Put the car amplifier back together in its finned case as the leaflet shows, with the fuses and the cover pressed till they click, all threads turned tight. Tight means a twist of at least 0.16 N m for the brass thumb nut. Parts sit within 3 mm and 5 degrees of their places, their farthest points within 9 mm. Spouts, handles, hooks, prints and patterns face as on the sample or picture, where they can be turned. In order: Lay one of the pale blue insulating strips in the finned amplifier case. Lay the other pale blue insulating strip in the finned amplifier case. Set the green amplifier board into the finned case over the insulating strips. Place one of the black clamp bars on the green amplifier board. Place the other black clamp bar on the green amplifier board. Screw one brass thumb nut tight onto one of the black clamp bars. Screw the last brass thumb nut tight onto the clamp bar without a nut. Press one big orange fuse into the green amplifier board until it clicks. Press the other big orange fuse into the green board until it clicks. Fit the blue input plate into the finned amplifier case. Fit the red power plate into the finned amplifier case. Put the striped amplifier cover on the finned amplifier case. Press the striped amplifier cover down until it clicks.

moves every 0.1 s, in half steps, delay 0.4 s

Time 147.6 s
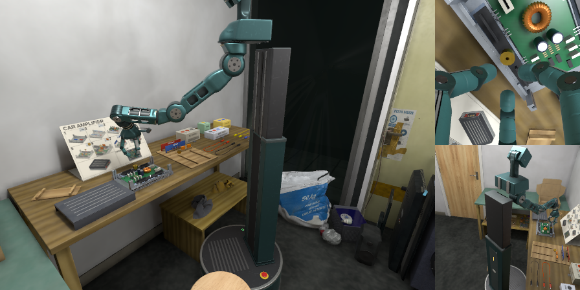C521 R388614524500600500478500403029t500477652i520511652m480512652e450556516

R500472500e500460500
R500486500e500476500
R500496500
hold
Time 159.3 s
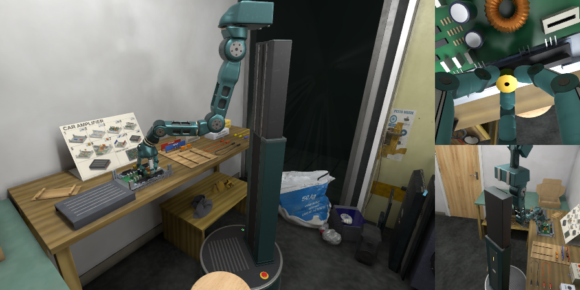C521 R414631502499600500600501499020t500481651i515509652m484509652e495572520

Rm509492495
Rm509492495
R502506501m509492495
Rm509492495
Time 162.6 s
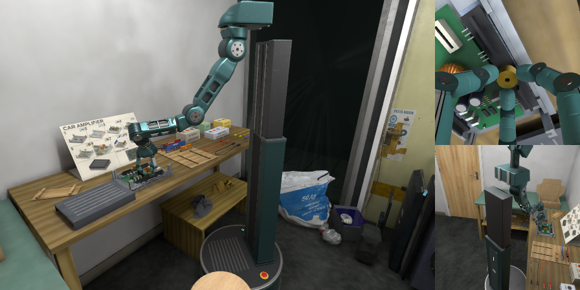C521 R414629501500600500490500401023t500480653i517510653m483510653e471559508

R502502501500382500500t500505500i496498500m501499500
R501504503500388500500t500503501
R499506502499398502500t500500501i499500500m501500500
R499504502499432502500t500501501i501500501m499500501
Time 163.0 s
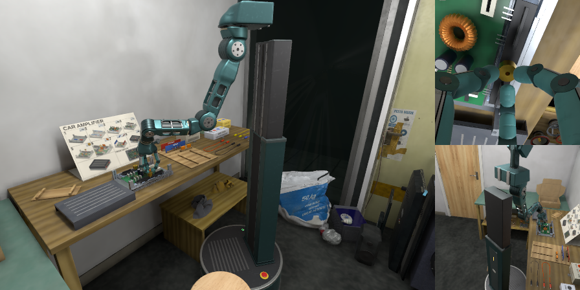C521 R414627501501600500568499427014t500482652i513507652m488507652e485567513

R499502502501472503500t500502499i497498499m503498499
R500500500t500501500i501501501m499501501
hold
hold
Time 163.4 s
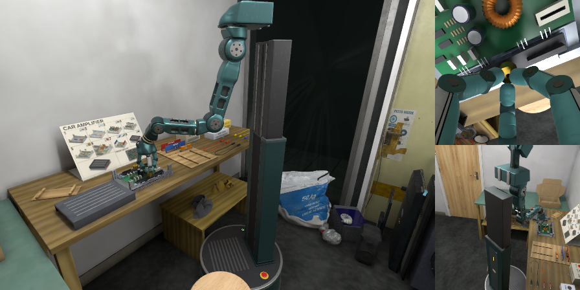C521 R414627501501600500600499496008t500487652i510506651m490506651e494571519

hold
hold
R502502501
hold
hold
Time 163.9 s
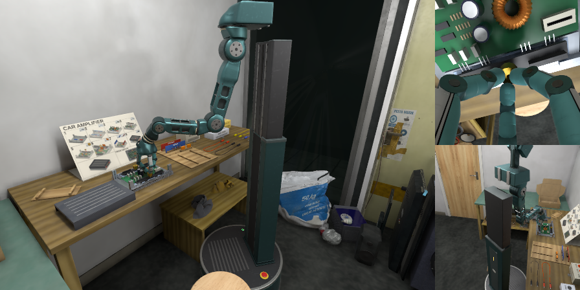C521 R414627501500600500600500502008t500488652i511506652m489506652e495571520

R503502499498502499500
R503506499498510499500
R502508501501546498500
R503512499501584498500
R501512498501606498500i502501501
R500512500501616498500m499500501
R500512500501620498500
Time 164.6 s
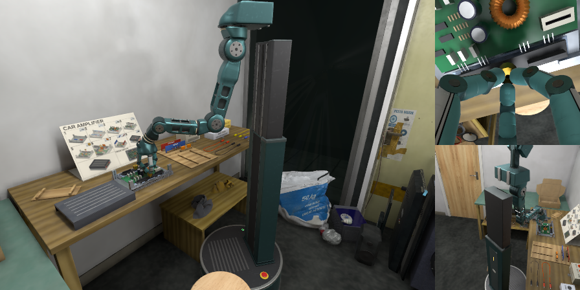C521 R414628501500600500600500499008t500488652i510506652m489506652e495571520

R500510500503620499500i503502502m499501502
R500508500503620499500
R500504500501614498500
R502500501501540498500i503502502m498501502
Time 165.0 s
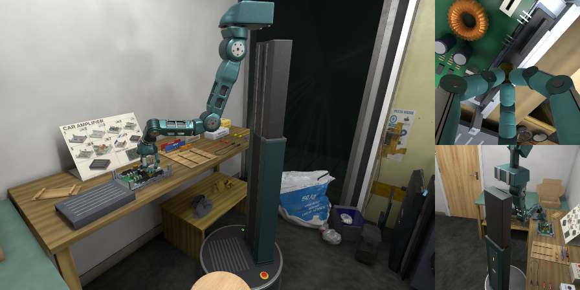C521 R414628501500600499574499433007t500488652i510506651m490506651e488569514

R502496501501446498500i503502502
R503496499501396498500m497502502
R504498500500382500500m498501501
R502498501500380500500i499500500m500500499
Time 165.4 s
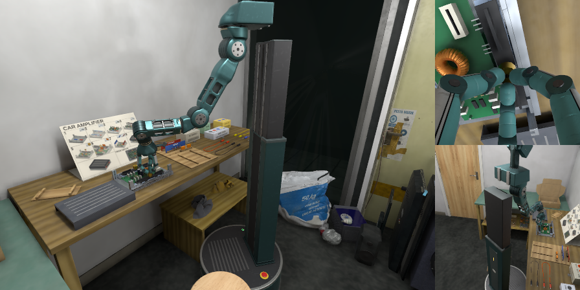C521 R414628501499600499496499400007t500487652i510506652m490506652e474561509

R499500502501380503500i499499499
R498502503499386502500i498499499
R499506502499394502500
R499508502
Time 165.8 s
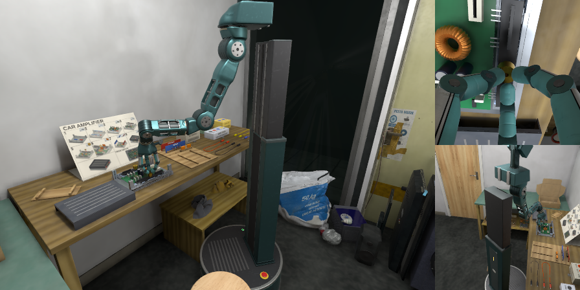C521 R414627501501600499554499416011t500487652i513507653m488507654e484567512

R502510501502524501500
R500512500501586498500
R499512497500612500500m501499500
R498512499500620500500
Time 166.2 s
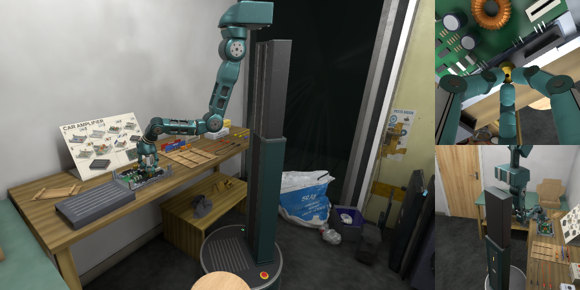C521 R414628501501600500599499485009t500487652i511507652m489507653e494571519

R498510499500622500500i502501502
R498510499501622498500
R498506499503622499500m501499499
R497500501503594499500t500499500i503502502
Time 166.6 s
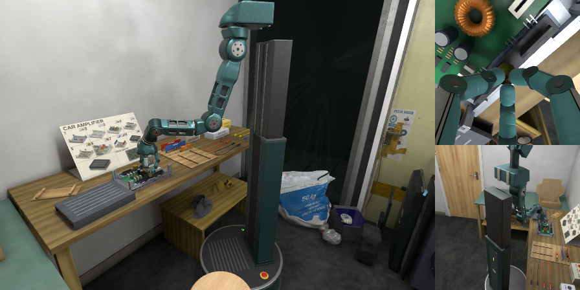C521 R414628502500600500583500444008t500488652i510506651m488507653e490569516

R499498502503504499500
R500496500503422499500i503502502m502499499
R503496502503388499500i502501502m501500500
R505496503500382500500t500501500i502501502
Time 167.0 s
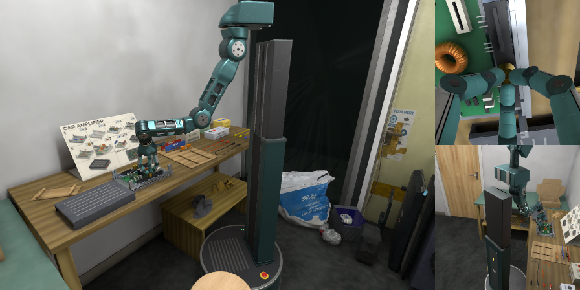C521 R414628501500600499509499400008t500487652i510506651m488507653e476563509

R503498502500380500500i499500500m499500500
R499502502501382503500i498499499m499500500
R498506503501390503500
R499506502499404502500
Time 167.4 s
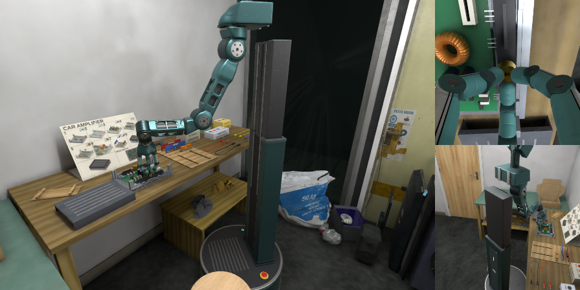C521 R414627501501600500542499409010t500486652i512507653m490506652e482566511

R499508502500474500500
R499510502500554500500i499499499
R500512500500600500500m500500501
R498512499503616499500i499499499
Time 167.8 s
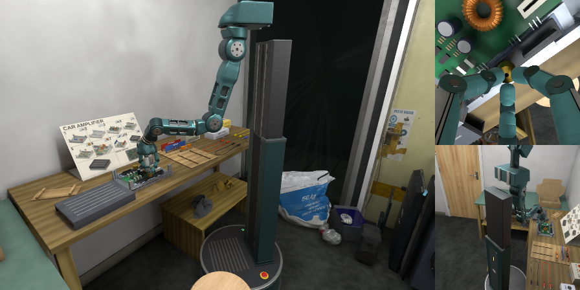C521 R414628501501600500597499474009t500487652i512507653m489506652e493571518

R500512500503620499500
R499512502501622498500i498499499
R501508503502622497500i497498499m499501502
R502504501504622498500
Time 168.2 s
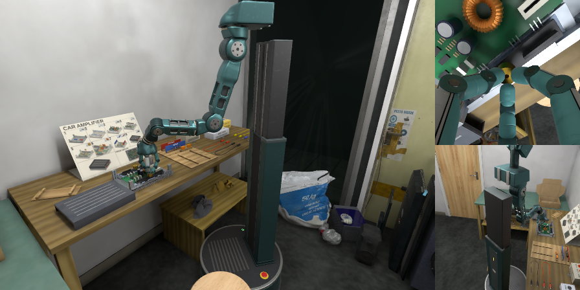C521 R414628501500600499589500455010t500487652i512507653m489506652e491570517

R502500501504560498500m498501502
R503496502504464498500i497498498
R503496502503404499500
R503496502502384501500i496498498m497502502
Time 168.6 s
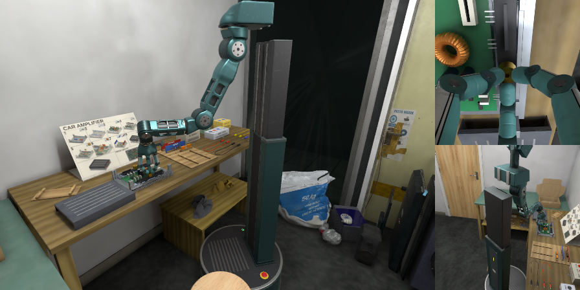C521 R414628501499600498522498403010t500487653i513507653m490506652e478564510

R503498502500380500500i499499500m499501501
R501500503500382500500i501501501m500500499
R498502503502386501500
R499506502502392501500
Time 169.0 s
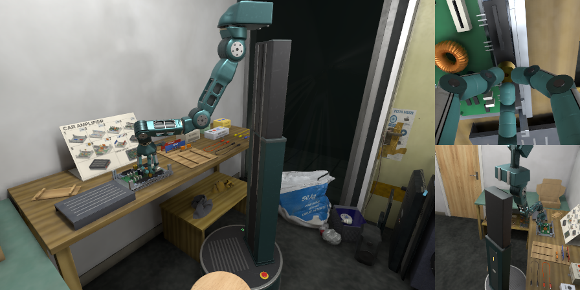C521 R414628501500600499530499404009t500487653i511506652m489506653e480565510

R499508502499426502500
R499508502499508502500
R500512500500576500500
R498512499501608498500i502501501
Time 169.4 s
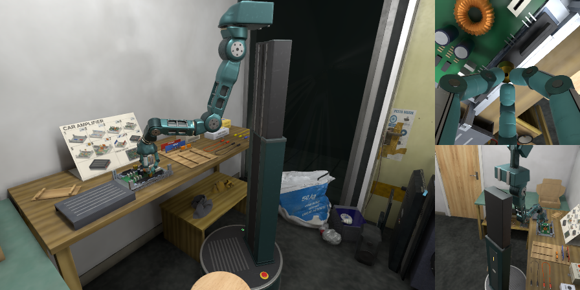C521 R414627501501600500593499462009t500487653i510506652m489507653e492570517

R498510499501618498500i502501502m501499500
R500510500501622498500i503501502
R500510500503622499500
R500506500503622499500
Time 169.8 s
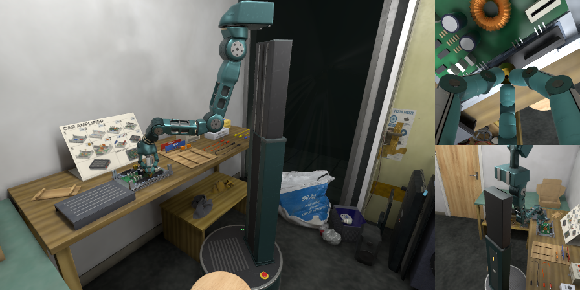C521 R414628501500600500594500467009t500487653i510506651m488507653e493571517

R500502500503606499500i503502503
R500498500503524499500i504502503
R500494500501434498500m502499499
R503496502501390498500i504502502m500500499
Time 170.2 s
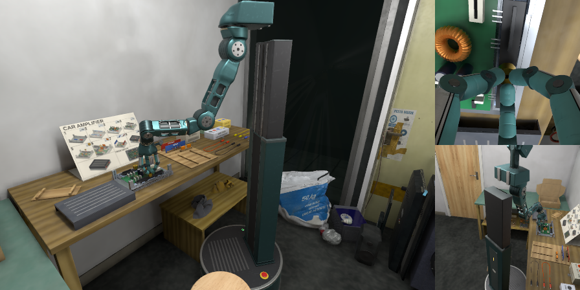C521 R414628501500600499535499406008t500487652i510506651m488507653e480565511

R505498503502382501500
R503498502502382501500i501500500m499500500
R499500502502382501500i498499499
R498504503499388502500
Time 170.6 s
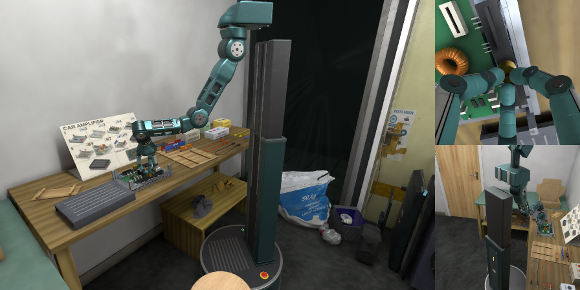C521 R414628501500600499517499401009t500487653i511506653m489506653e477563510

R499508502499396502500i498499499
R499504502501428503500
R499502502501468503500
hold
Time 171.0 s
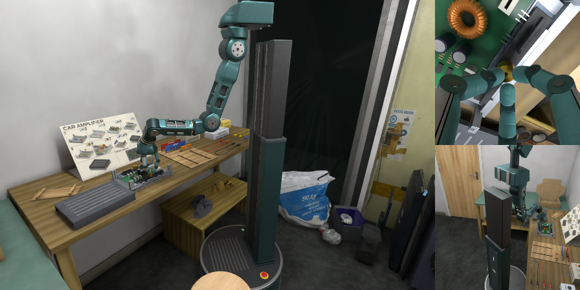C521 R414627501501600500587499451011t500487653i513508654m489506652e490570516

Ri498499499
R500504500500502500500m500500501
R500506500501532498500
R500510500501572498500
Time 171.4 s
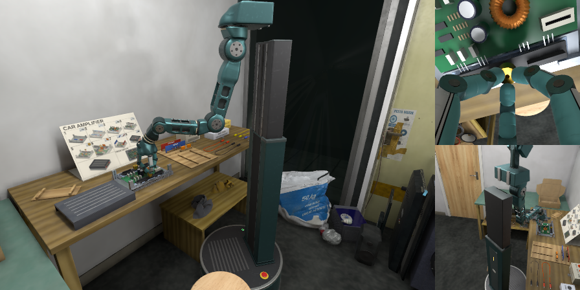C521 R414628501500600500600500502010t500487653i512507653m489506652e495571520

R500512500501600498500i497499498
R500512500501614498500
R500512500501620498500
R502512501503622499500i496498498m498501502
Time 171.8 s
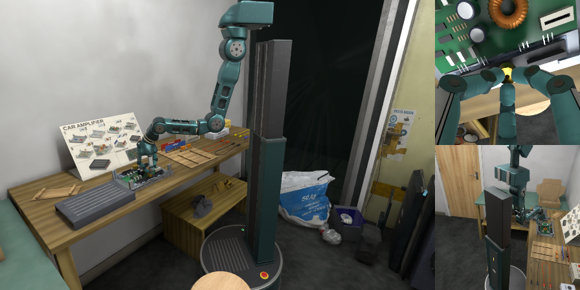C521 R414628501500600500600500494010t500487653i512507653m489506652e495571519

R502510501503622499500
R502504501502622497500m497502502
R502500501502576497500i495497498
R502496501504484498500m497502503
